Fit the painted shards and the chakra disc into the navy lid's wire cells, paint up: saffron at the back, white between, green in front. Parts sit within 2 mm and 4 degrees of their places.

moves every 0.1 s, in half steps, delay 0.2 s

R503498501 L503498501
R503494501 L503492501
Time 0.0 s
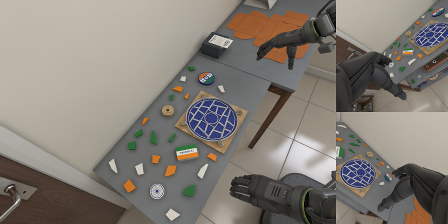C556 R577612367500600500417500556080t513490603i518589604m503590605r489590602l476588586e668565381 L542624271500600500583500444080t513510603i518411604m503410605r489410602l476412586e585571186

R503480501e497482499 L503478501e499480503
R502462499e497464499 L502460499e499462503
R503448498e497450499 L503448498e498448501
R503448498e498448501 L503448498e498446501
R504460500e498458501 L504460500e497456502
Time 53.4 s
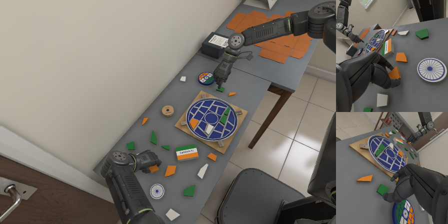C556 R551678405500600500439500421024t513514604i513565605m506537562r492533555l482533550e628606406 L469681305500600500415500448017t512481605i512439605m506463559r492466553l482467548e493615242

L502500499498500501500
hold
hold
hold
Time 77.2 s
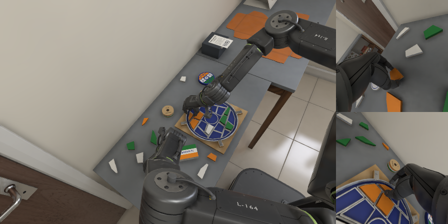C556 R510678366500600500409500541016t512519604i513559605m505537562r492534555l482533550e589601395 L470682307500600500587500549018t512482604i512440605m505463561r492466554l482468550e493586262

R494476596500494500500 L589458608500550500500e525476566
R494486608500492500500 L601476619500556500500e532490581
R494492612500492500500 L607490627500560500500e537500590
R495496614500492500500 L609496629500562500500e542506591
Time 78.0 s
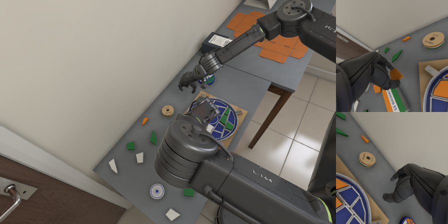C556 R508672395501600499406501535026t512513604i513566605m505537562r492534555l482533550e597596400 L497672340499600499600501497018t512482604i512440605m505463561r492466554l482468550e502581283

R495512605503492501500 L601516619502558499500e533574552
R493518595 L592524608502552499500e529590545
R495524575503494501500 L571532586502542499500
R498526555 L552534560504530500500e521580520
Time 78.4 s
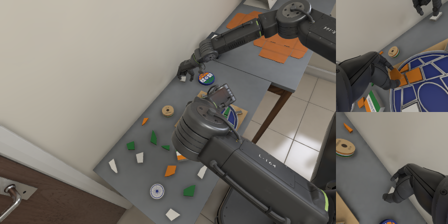C556 R507673415500600499405501532026t512513604i513566605m505537562r492534555l482533550e597598399 L515673361500600499593500463018t512482604i512440605m505463561r492466554l482468550e510588295

R500526528 L529530534504518500500e511566507
R500520512 L513522513e502554496
Le500532496
L498506497
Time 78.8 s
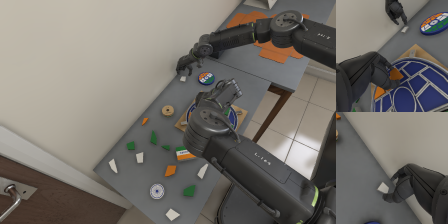C556 R506678426500600499404500529026t512513604i513566605m505537562r492534555l482533550e594607397 L526679374500600500583500444018t512482604i512440605m505463561r492466554l482468550e514603300

hold
R502498496
hold
hold
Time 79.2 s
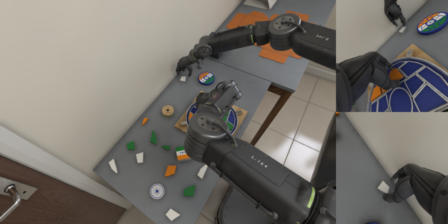C556 R506679427500600500404500529026t512513604i513566605m505537562r492534555l482533550e593607397 L526680375500600500583500444018t512482604i512440605m505463561r492466554l482468550e514605299

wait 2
R500496493 L500498496
hold
R500496493
L500498496
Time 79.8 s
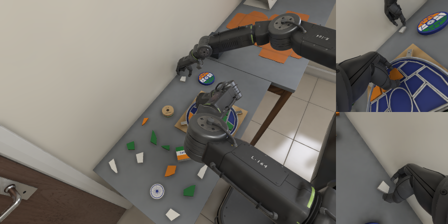C556 R506679426500600500404500529026t512513604i513566605m505537562r492534555l482533550e593607397 L526680374500600500583500444018t512482604i512440605m505463561r492466554l482468550e514605299

hold
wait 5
R501520497 L499504498
R499540498 L497510499e502524499
R498546497 L497514499498500501500e502532496
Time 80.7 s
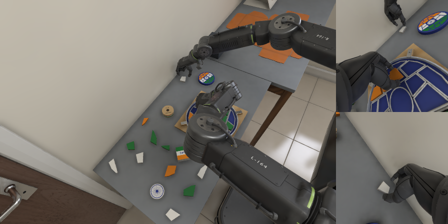C556 R506679426500600500404500529026t512513604i513566605m505537562r492534555l482533550e593607397 L526680374500600500583500444018t512482604i512440605m505463561r492466554l482468550e514604299

R499534498t500503500i500497500 L497514499t500498500i500502500m500500499l500500499e502532496
R500516496t500505500i500495500 L501508497500500500500t500499500i500501500l500500499
Rt500505500i500495500 Lt500501500i500499500m500500501l500500501
Rt500505500i500495500 Lt500501500i500499500m500500501l500500501
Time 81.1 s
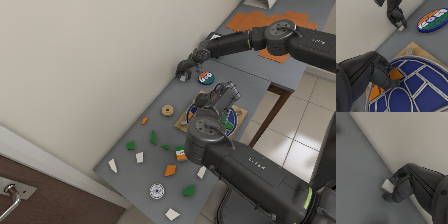C556 R505686426500600500404500529024t512514604i513564606m505537562r492534555l482533550e591612394 L525683374500600499583500444018t512482604i512440605m505463561r492466554l482468549e514609298

Rt500504500i500494500 Lt500502500i500498500
Rt500504500i500494500 Lt500503500i500498500
Rt500504500i500494500 Lt500502500i500498500
Rt500501500i500498500 Li500498500r500500501
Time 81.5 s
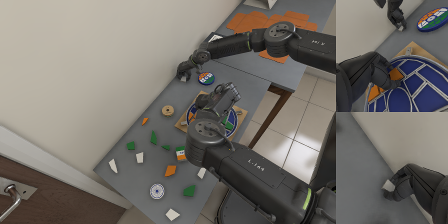C556 R505686426500600500404500529016t513519604i513559606m505537562r492534555l482533550e591612394 L525683374500600500583500444020t512484604i513438605m505463562r492466554l482468550e514609298

R502496496i500498499r500500499 L501496497
R502488496m500500499 L501488497
R504474495l500500499 L496476498t501497500i500503500m500500501l501500500e492496495
R509450483 L481460495502498499500t501495500i500505500e482490485
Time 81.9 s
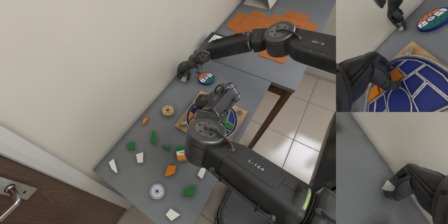C556 R505686426500600500404500529014t512519605i513556605m505537562r492534555l482533550e591612394 L525683374500600500583500444023t512485604i513436605m505463562r492466555l482468550e514609298

R519432465500504500500 L460450491505496497500t501495500i500505500e470480473
R535428442500506500500r500500499 L426450485509494495500t500495500i500505500
R550438419500510500500e554412533 L399458478514492492500t500499500i500502500m500500499
R563458398497512499500e555428526 L371472474517488490500t500499500i500502500m501500500
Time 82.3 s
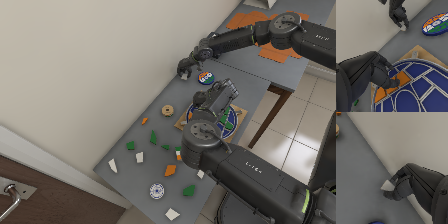C556 R507679424500600500405500530014t512519605i513556605m505537561r492534554l482533549e594607397 L521677374501600501584500445016t513481604i513440606m505463562r492466555l482468550e511607296

R570476387497512499500 L355482472519486489500t500499500i500502500m500500499
R575490379497514499500 L346492470519486489500r500500499
R575496379499514498500 L343498470519486489500i500501500m500500501r499500500
R575502379500514500500 L343502470520486491500m500500501
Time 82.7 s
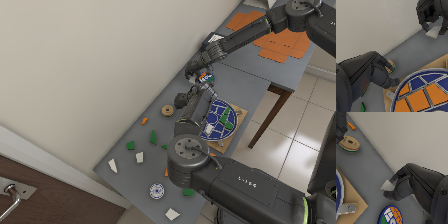C556 R517672408500600500407500536014t512519605i513556605m505537561r492534554l482533549e604594402 L500672370506599511587500451013t513479604i513443606m505463562r492466555l482468550e503604285

R573508380500512500500e527516507 L344506469521486492500r500500501e482518455
R568516388498512501500e514520504 L353512471521488492500e491520468
R563524398497512499500 L368518473519488493500e498524485
R552532418497510499500 L395524479516490495500
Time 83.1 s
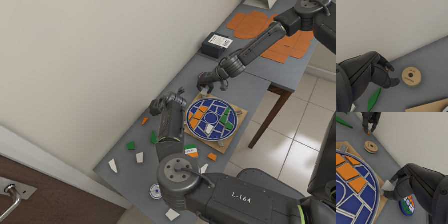C556 R529672389499600501410499544014t512519605i513556605m505537561r492534554l482533549e613595405 L475673366511597522590499457013t513479605i513443606m505464562r492466555l482468550e498607275

R538534438499506498500 L424528485512492497500
R523530463 L457526490
R510522482 L481520495
L496512498
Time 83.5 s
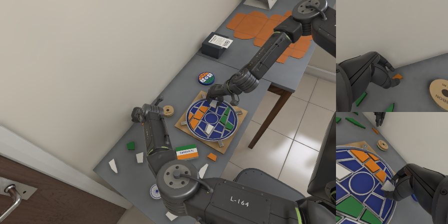C556 R537678376500600500412499548014t512519605i513556605m505537561r492534554l482533549e613600405 L457677363513594531593499462013t513479604i513443606m505464562r492466556l482468550e498611272

hold
hold
hold
hold
